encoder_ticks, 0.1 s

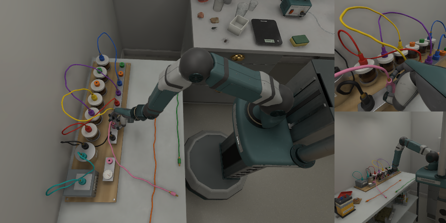R joints 5 59 105 -38 63, 692 -13 52, 53 50 -69, 64 -77 -6, 2, tips 16 34 106, 20 56 110, 6 45 62. Torso joints 747. Base. Camera 477 358 994, -5 -44 -90, -100 -1 6
2100,2719,3243,1617,2767,2,16,34,106,20,56,110,6,45,62,747,0,0,2048

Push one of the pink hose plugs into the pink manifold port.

2101,2716,3246,1621,2771,5,16,31,107,20,58,109,6,45,62,747,0,0,2048
